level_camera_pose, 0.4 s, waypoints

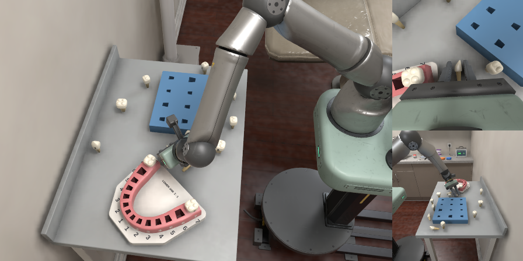R -83 887 550, -41 77 50, 77 -1 64, 28. Base. Camera 904, 0 82 57, 100 0 0
R479722387459577550577499564028 B500500500

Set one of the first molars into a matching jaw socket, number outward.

R480718387459577550576499565028
